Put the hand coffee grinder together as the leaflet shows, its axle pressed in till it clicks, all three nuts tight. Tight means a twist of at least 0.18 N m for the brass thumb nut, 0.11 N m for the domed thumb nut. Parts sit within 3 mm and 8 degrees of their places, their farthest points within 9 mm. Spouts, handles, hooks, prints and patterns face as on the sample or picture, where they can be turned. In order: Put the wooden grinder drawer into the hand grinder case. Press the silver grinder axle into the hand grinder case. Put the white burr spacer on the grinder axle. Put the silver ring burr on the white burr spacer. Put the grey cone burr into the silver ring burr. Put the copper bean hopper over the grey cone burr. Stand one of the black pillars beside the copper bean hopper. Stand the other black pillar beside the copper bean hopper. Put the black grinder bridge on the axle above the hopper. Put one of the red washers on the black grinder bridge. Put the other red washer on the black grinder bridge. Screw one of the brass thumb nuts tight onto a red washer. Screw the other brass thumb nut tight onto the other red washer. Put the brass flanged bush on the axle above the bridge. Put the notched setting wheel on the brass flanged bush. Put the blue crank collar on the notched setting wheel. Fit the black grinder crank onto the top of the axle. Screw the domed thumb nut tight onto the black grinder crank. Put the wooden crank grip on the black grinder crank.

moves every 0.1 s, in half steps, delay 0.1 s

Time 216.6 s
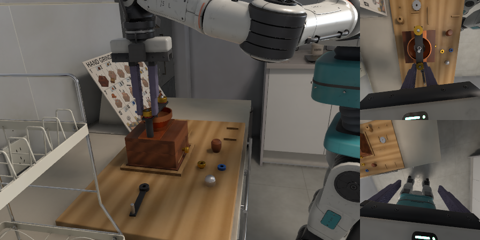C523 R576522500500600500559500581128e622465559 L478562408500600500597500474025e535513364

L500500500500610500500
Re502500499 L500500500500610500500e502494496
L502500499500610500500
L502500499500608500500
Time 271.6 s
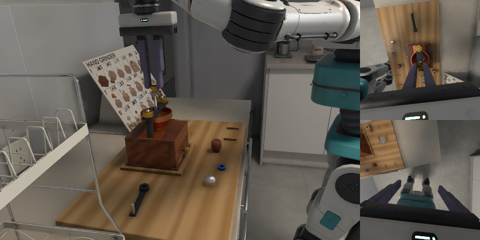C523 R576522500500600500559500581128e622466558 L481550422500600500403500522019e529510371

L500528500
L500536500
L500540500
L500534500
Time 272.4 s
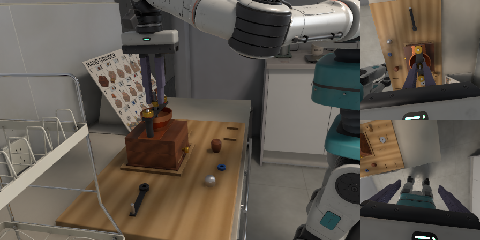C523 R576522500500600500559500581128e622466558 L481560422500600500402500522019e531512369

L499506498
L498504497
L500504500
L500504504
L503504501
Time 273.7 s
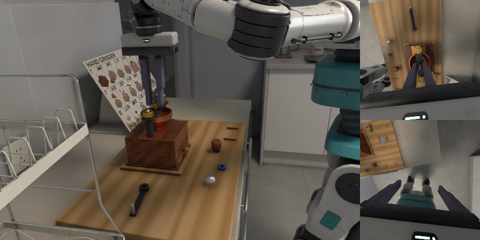C523 R576522500500600500559500581128e622466558 L481561422500600500402500522019e531513369

L499502503
L501504506
hold
hold
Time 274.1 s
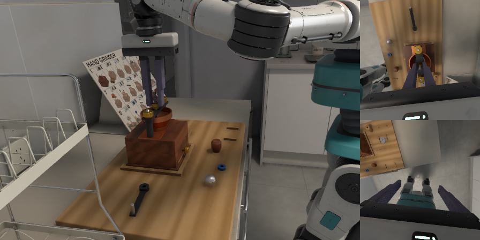C523 R576522500500600500559500581128e622466558 L481561422500600500402500522019e531513369

hold
L500504504
L500508504
L500508504
L500508504
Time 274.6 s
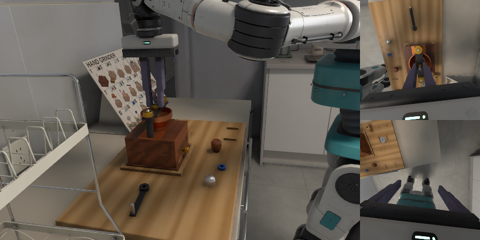C523 R576522500500600500559500581128e622466558 L481562422500600500402500522019e531513369

hold
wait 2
L501508506502498499500
L501510506502494499500
L501510506502490499500
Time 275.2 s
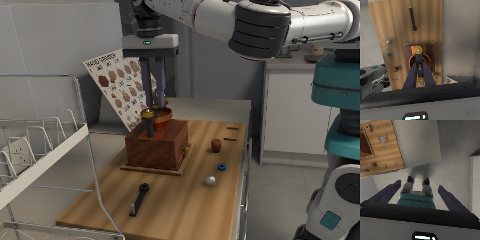C523 R576522500500600500559500581128e622466558 L481562422500600500402500521019e531513369

L501510506501486497500
L501512506501488497500
L501512506501492497500
L501512506502498499500
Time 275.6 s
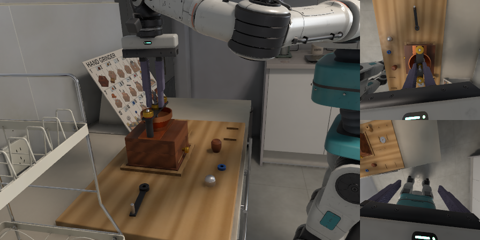C523 R576522500500600500559500581128e622466558 L481562422500600500401500512019e531513369

L501512506502504499500
L501514506501512497500
L501514506501516497500
L501514506502514499500
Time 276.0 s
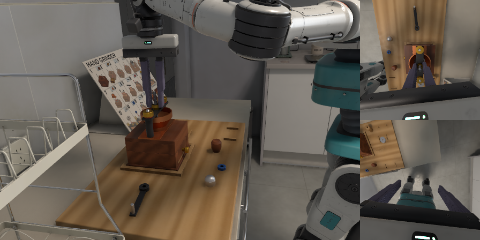C523 R576522500500600500559500581128e622466558 L481562422499600499401500515019e531513369

L501514506503510498500
hold
hold
L501510506505502497500
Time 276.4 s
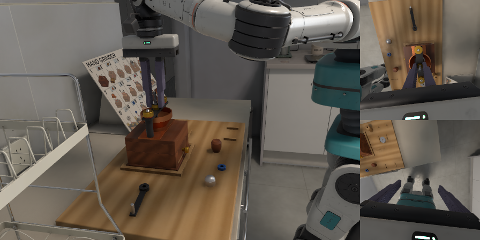C523 R576522500500600500559500581128e622466558 L481562422500600500402500521019e531513369

L500506504510500496500
L500500504512500497500
L500498504511500498500
L500498504506500499500
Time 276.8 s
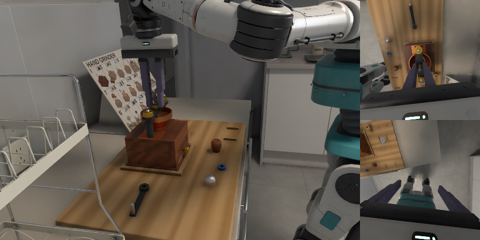C523 R576522500500600500559500581128e622466558 L481562422501600504402500521019e532513368

L500500504
L500502504502500499500
L500506504
hold
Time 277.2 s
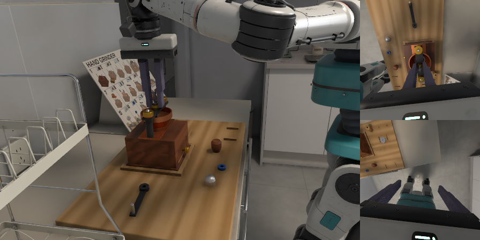C523 R576522500500600500559500581128e622466558 L481562422502600507402501521019e532513367

L500506504
hold
hold
hold
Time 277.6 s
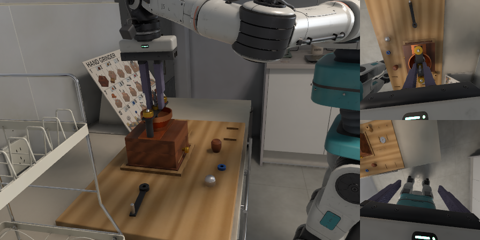C523 R576522500500600500559500581128e622466558 L481563422502600507402501521019e532513367

L502502503
L501504502500500500500
L501506502498500501500
L501506502
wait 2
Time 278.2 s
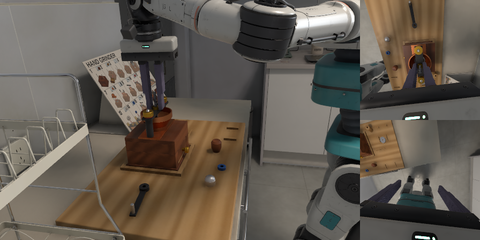C523 R576522500500600500559500581128e622466558 L481563422501600506402500520019e533513367

L500500500500500500500
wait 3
L500500500500500500511
hold
hold
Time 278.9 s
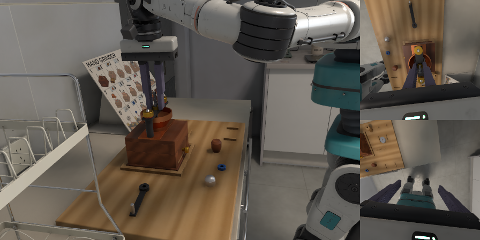C523 R576522500500600500559500581128e622466558 L481563422501600506402500521019e533513367

hold
L500498500
L500488500499500498500
L501472502
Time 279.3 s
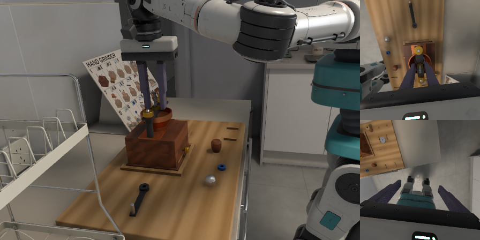C523 R576522500500600500559500581128e622466558 L481563422502600506402500520030e533513367

L501450502
L501440502498502501526
L501450506
L504470518497500499500
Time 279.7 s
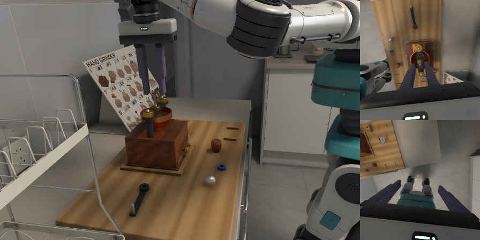C523 R576522500500600500559500581128e622466558 L482552422502600505402500521030e531512369

L509494537497500499500
L512514554496502500500
L516534570494502501500
L518548578494502501500
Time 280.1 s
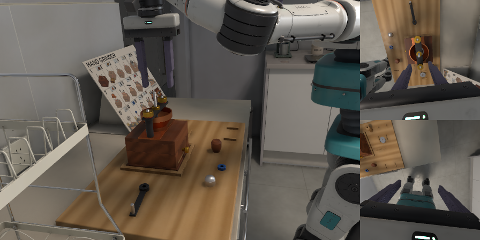C523 R576522500500600500559500581128e622466558 L484552432501600503402501522056e527511374

L518560578496500500500
L517568572498500501500e480512536
L515576566
L513580563
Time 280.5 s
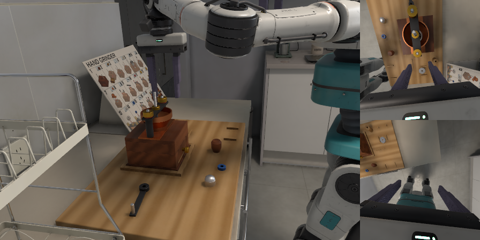C523 R576522500500600500559500581128e622466558 L488566448501600499403501522056e522514383

L515582561
L514578560
L513574555
L511564545
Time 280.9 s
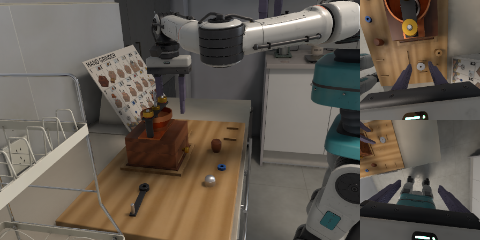C523 R576522500500600500559500581128e622466558 L491583461501600499403501522056e520520392

L507546531
L503528517
L501516506
L499506503
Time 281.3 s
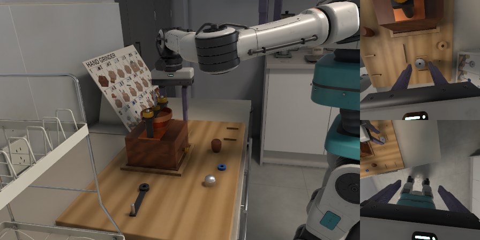C523 R576522500500600500559500581128e622466558 L492593467501600500403501522056e518524397

hold
L500500500
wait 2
L500510500
L502520499
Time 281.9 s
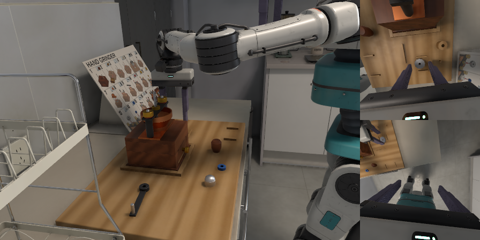C523 R576522500500600500559500581128e622466558 L492593467500600500403500522056e518525397

L503524501
L502524499
L500520500
L500514500e500500500
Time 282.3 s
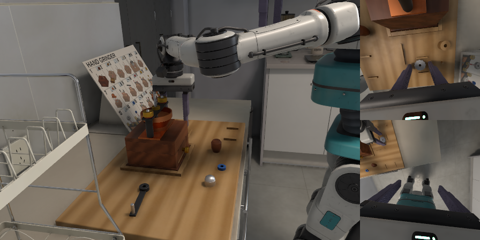C523 R576522500500600500559500581128e622466558 L492598467501600500403501522056e519527397

Le498494501
hold
L500500500500498500500
L500500500500498500460
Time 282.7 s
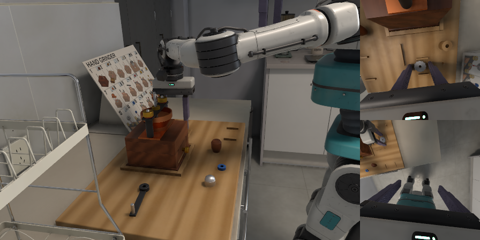C523 R576522500500600500559500581128e622466558 L492600467500600500403501522056e519526397

L500500500500500500460
L500500500500500500460
L500500500500500500460
L500498500500500500490
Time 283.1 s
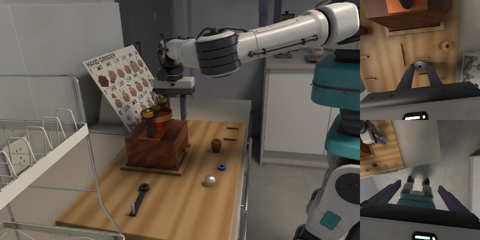C523 R576522500500600500559500581128e622466558 L492600467500600500402501522039e519526397

L500486500500500500490
L498470497501500502490
L496446482
L495426465
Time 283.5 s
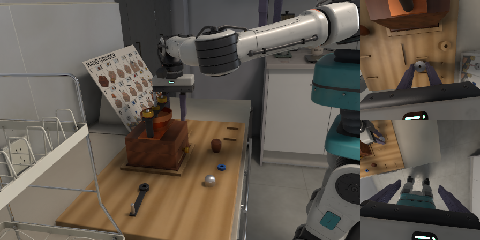C523 R576522500500600500559500581128e622466558 L492597467500600500402500522039e519525397

L490412454
L490408447
L491408444
L491410444
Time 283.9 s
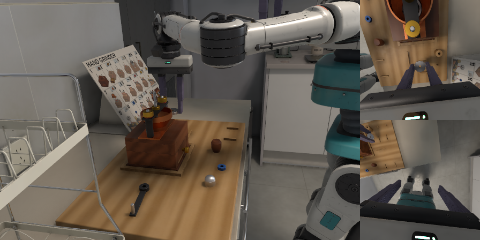C523 R576522500500600500559500581128e622466558 L490578458499600501402499522039e520519389

L489412441
L486414436e514468473
L485422427e518470465
L486432421
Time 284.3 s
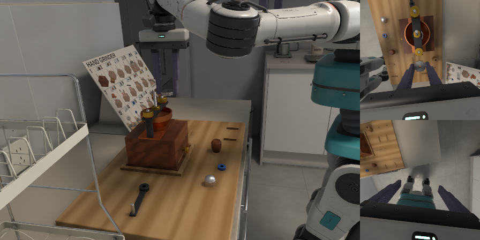C523 R576522500500600500559500581128e622466558 L488559445500600500402500522039e523513381

L488446428
L488458439
L492478460
L496494482
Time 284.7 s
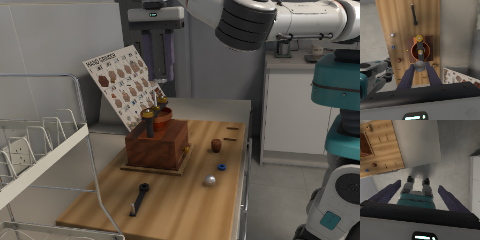C523 R576522500500600500559500581128e622466558 L485546429500600501402500522039e527509374

L497504492
L499508498
hold
hold
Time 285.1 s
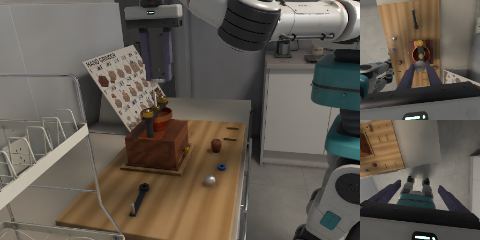C523 R576522500500600500559500581128e622466558 L484546426500600500402500522039e528510373

hold
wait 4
L497502495
L494506490
L490508485
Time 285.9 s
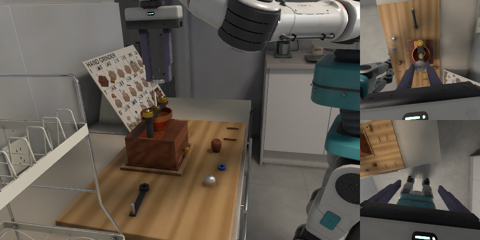C523 R576522500500600500559500581128e622466558 L484547426500600500402500522039e528510373

L487510482
L488508484
L493506488
L496508493
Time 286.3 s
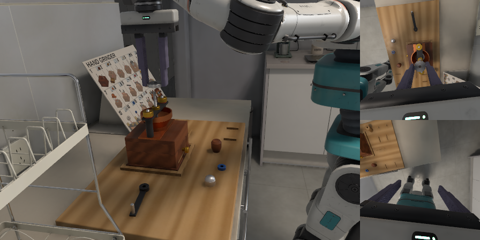C523 R576522500500600500559500581128e622466558 L482549423500600500402500522039e529510372

L499512498
L500514500
L500514500
L500518500
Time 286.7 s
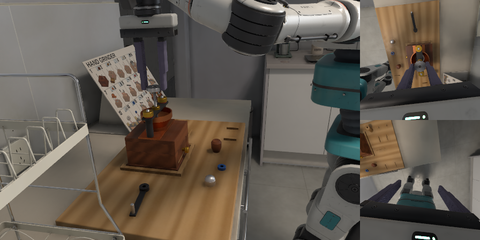C523 R576522500500600500559500581128e622466558 L481551422500600500402500522039e530511371

L500524500
L500536500
L500542500
L500532500
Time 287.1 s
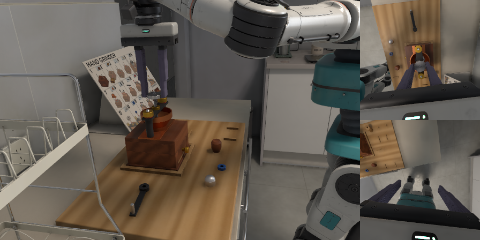C523 R576522500500600500559500581128e622466558 L481557422500600500402500522039e530512370

L500518500
L500508500
hold
hold
